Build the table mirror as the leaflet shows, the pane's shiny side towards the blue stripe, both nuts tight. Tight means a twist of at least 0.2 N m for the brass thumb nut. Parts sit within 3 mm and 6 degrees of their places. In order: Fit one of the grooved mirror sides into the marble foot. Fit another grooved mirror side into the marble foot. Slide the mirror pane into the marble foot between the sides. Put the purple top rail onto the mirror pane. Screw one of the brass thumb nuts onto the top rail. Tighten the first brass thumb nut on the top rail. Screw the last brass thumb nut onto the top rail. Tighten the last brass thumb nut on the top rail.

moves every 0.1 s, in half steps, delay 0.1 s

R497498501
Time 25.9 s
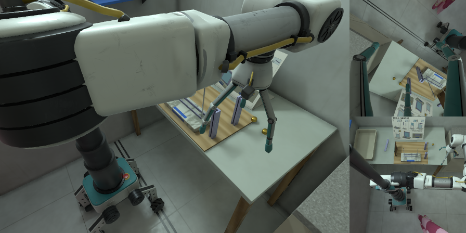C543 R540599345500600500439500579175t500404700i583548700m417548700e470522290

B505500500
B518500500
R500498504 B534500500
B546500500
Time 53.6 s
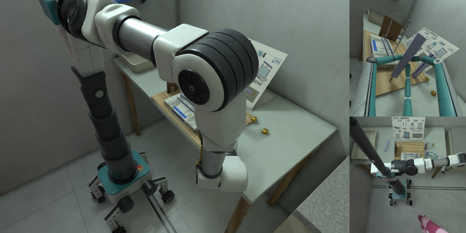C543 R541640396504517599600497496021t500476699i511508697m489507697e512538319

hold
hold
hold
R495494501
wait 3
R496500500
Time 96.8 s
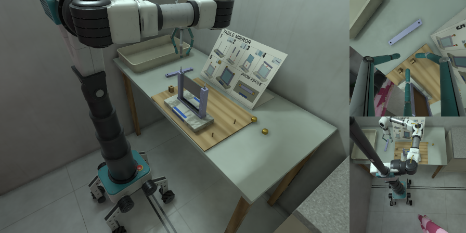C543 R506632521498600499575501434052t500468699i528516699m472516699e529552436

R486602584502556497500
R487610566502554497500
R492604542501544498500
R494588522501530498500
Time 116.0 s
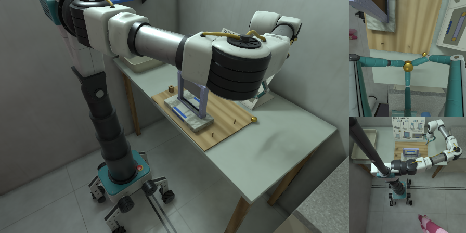C543 R564625414501600500598499521020t500485667i515509667m485508667e525545333

R379428530499484502500e492482486
R374438531499484502500
R374454531499484502500
R376474530499484502500
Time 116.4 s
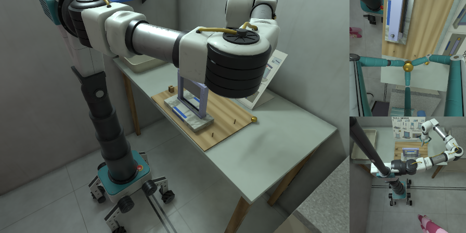C543 R543614419502600500595498530020t500485667i515509667m485508667e524543332

R397500526501486503500
R424524521501488503500t500503499i496497498m505497498
R456530512
R478526506
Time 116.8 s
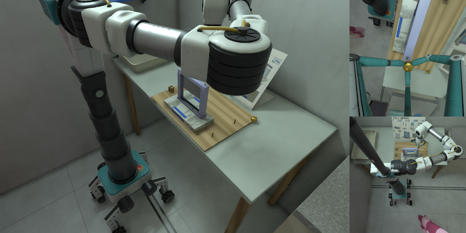C543 R529617423501600500593499537021t500484667i515509667m485508667e525543334

R493514500
hold
hold
hold
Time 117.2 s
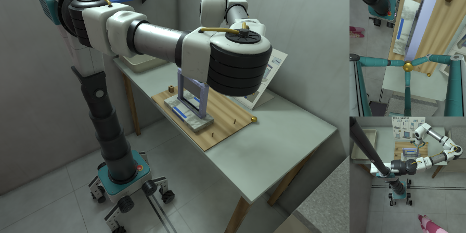C543 R528619423500600501593499537021t500484667i515509667m485508667e525544334

hold
hold
R497502501497480501500
R499506502497458501500
R499510502497430501500
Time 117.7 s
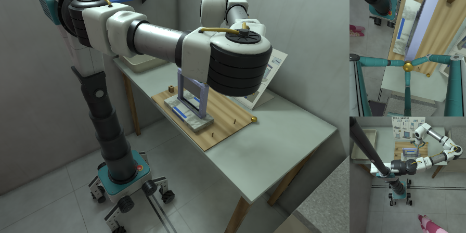C543 R528619423500600500589500546021t500484667i515509667m485508667e525544335

R497508501500414500500
R496506500500402500500
R497506498500402500500t500504498i494497497m506497497e496494491
R498506499500420500500t500505497i493497496m507496496
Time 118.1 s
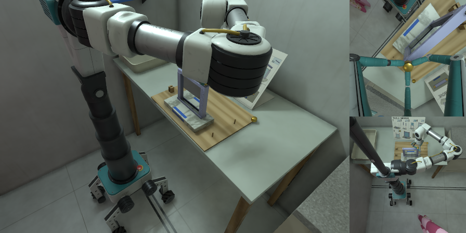C543 R528621422500600499546501589020t500484667i515509667m485508667e526545335

R497506501500444500500
R497504501500470500500i493496496
R497502501t500503499i496497497m505498497
Ri496497498
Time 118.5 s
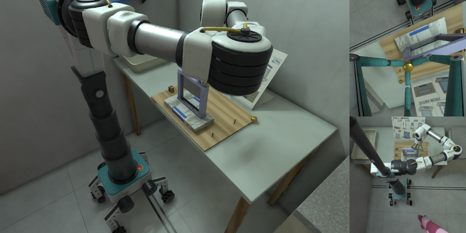C543 R528622422500600499529501596020t500485667i515509667m485509667e526544335

hold
Rm505497498
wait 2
R495498501501548498500
R495498501501598498500
R494498503501636498500
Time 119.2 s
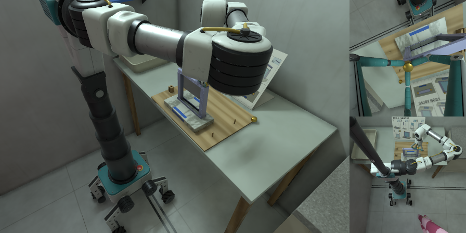C543 R528623422500600500542500591021t500484667i515508666m485509667e525544335

R494498503501648498500
R495498504501650498500t500504498i494498497m507496496
R496496502501650498500t500505498i493498497e497496494
R496496502500650500500i493497497m508495496
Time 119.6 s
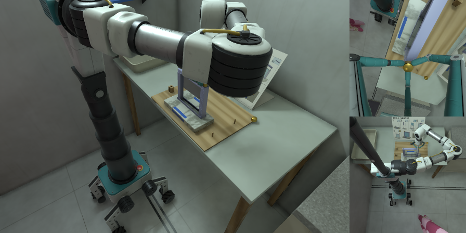C543 R528623423501600500596499527020t500485667i515508666m485509667e526545335

R498496503500650500500
R498498503502650501500
R499498502501650498500
R499498502501652498500
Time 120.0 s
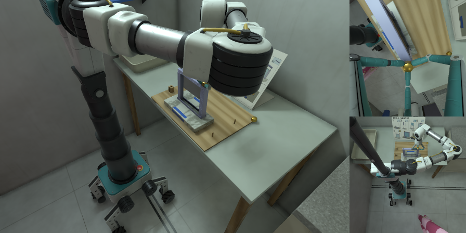C543 R528623423500600500582500442020t500485667i515509667m485509667e526545335

R499498502500652500500e497496494
R500498500500650500500
R500496500501650498500
R498498499501650498500
